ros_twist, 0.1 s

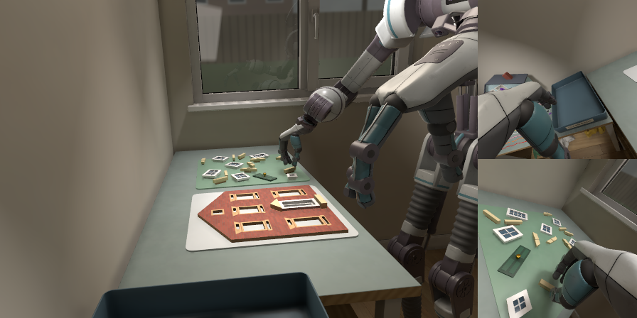R 409 -368 55, 1 0 -100, 34 -94 0, 19, tips 22 38 153, 29 78 155, 6 78 154. L 673 483 282, 0 0 -100, -100 0 0, 119, tips 21 13 152, 30 -130 154, 6 -130 154. Base. Camera 977 780 418, -28 -92 -26, -95 30 -5

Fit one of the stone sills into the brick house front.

right_twist: {linear: {x: 0.001, y: -0.002, z: -0.043}, angular: {x: -0.04, y: 0.02, z: 0.04}}
right_gripper: {position: 0.019}
right_thumb: {thumb_x: 0.000, thumb_y: 0.000, thumb_z: 0.000}
right_index: {index_x: 0.000, index_y: 0.000, index_z: 0.000}
right_middle: {middle_x: 0.000, middle_y: 0.000, middle_z: 0.000}
left_twist: {linear: {x: 0.000, y: 0.000, z: 0.000}, angular: {x: 0.00, y: 0.00, z: 0.00}}
left_gripper: {position: 0.119}
left_thumb: {thumb_x: 0.000, thumb_y: 0.000, thumb_z: 0.000}
left_index: {index_x: 0.000, index_y: 0.000, index_z: 0.000}
left_middle: {middle_x: 0.000, middle_y: 0.000, middle_z: 0.000}
cmd_vel: {linear: {x: 0.000, y: 0.000}, angular: {z: 0.00}}
